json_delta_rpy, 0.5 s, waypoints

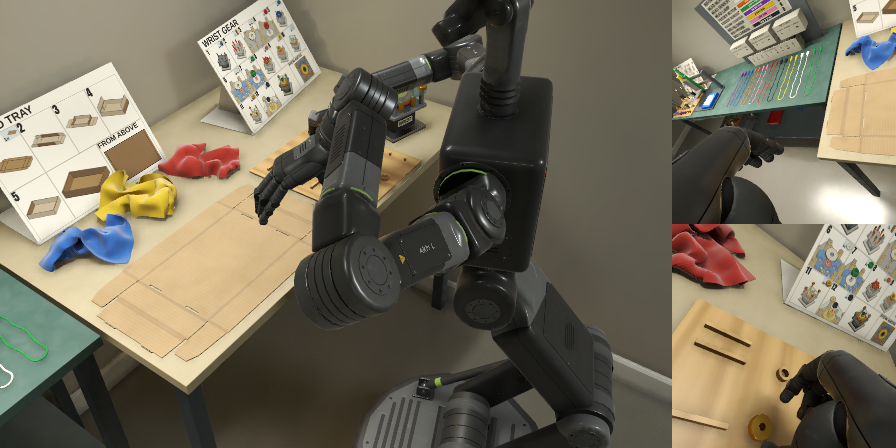R 446 -401 60, 0 0 -100, 82 -57 0, 26, tips 15 18 124, 15 75 125, 6 43 74, -10 40 66, -22 39 60. L 278 240 387, 0 0 -100, -94 -34 0, 96, tips 15 12 123, 21 -106 124, 4 -106 125, -13 -107 122, -28 -104 102. Base. Camera -34 1056 1069, 23 -74 -64, -96 -27 -3

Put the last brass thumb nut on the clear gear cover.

{"right": {"position": {"x": -0.9, "y": 0.1, "z": -36.8}, "rotation": {"roll": 0.0, "pitch": 0.0, "yaw": 0.5}, "thumb": {"thumb_x": 0.2, "thumb_y": 0.2, "thumb_z": 0.0}, "index": {"index_x": -0.1, "index_y": -0.2, "index_z": 0.0}, "middle": {"middle_x": -0.1, "middle_y": 0.2, "middle_z": -0.5}, "ring": {"ring_x": -0.1, "ring_y": -0.1, "ring_z": -0.4}, "little": {"little_x": 0.2, "little_y": 0.0, "little_z": 0.1}}, "left": {"position": {"x": -0.3, "y": -0.1, "z": 0.1}}}
